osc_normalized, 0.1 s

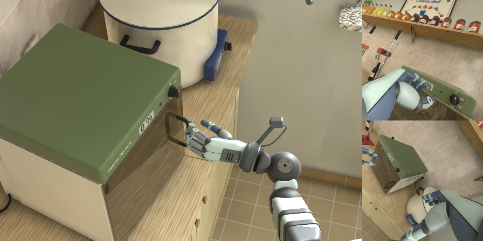R 514 -228 488, 0 0 -100, 100 0 0, 81, tips 13 -10 103, 18 89 104, 3 90 105, -11 90 102. L 638 35 321, 77 -63 -10, -62 -71 -33, 22, tips 13 -22 104, 18 -57 106, 4 -57 105, -10 -57 102. Camera 407 827 1312, 21 -61 -76, -96 -29 -3

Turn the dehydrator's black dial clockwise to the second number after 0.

[0.000, -0.002, 0.000, 0.000, 0.000, 0.000, -1.00, 0.000, 0.000, 0.000, 0.000, 0.000, 0.000, 0.000, 0.000, 0.000, 0.000, 0.000, 0.000, 0.023, -0.049, -0.010, -0.077, 0.016, 0.092, 0.44, 0.000, 0.000, 0.000, 0.000, 0.000, 0.000, 0.000, 0.000, 0.000, 0.000, 0.000, 0.000]
